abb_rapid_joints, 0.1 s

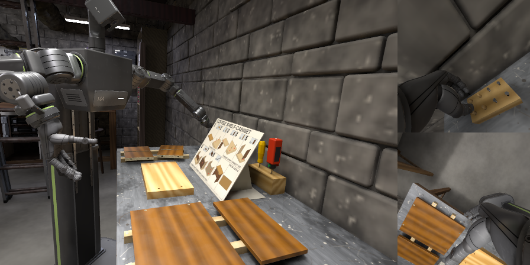R joints 114 113 -122 130 -96 61 -14, 379 -381 231, 77 48 -42, -36 -22 -91, 81, tips 13 -10 103, 18 89 104, 3 90 105, -11 90 102, -24 88 86. L joints 45 91 -86 82 42 -25 80, 387 659 91, 4 3 -100, -70 -71 -5, 22, tips 13 -22 105, 20 -57 105, 5 -57 105, -8 -34 55, -18 -33 50. Torso joints 780. Base. Camera 803 -757 406, -34 92 -19, 93 35 5
T_ROB_R: MoveAbsJ [114.0,113.3,-121.7,129.8,-96.4,61.3,-14.4], vmax, fine, tool0;
T_ROB_R: g_MoveTo 80.6;
T_ROB_R: Set_thumb [12.5,-10.4,103.3];
T_ROB_R: Set_index [17.7,89.0,104.3];
T_ROB_R: Set_middle [3.3,89.6,105.3];
T_ROB_R: Set_ring [-10.5,89.9,102.2];
T_ROB_R: Set_little [-23.7,87.9,85.8];
T_ROB_L: MoveAbsJ [45.2,91.3,-85.7,82.3,42.3,-25.4,79.7], vmax, fine, tool0;
T_ROB_L: g_MoveTo 22.3;
T_ROB_L: Set_thumb [12.6,-21.9,104.7];
T_ROB_L: Set_index [19.8,-57.0,105.5];
T_ROB_L: Set_middle [5.2,-56.6,105.3];
T_ROB_L: Set_ring [-8.5,-34.1,55.2];
T_ROB_L: Set_little [-17.6,-33.1,50.4];
Set_torso [780.2];
Set_base [0.0,0.0,0.0];

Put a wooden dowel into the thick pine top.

T_ROB_L: MoveAbsJ [45.9,86.8,-84.4,76.2,43.8,-33.6,86.1], vmax, fine, tool0;
T_ROB_L: g_MoveTo 22.2;
T_ROB_L: Set_thumb [12.7,-22.0,104.6];
T_ROB_L: Set_index [19.8,-56.8,105.1];
T_ROB_L: Set_middle [5.2,-56.8,105.4];
T_ROB_L: Set_ring [-8.5,-34.2,55.0];
T_ROB_L: Set_little [-17.3,-33.1,50.6];
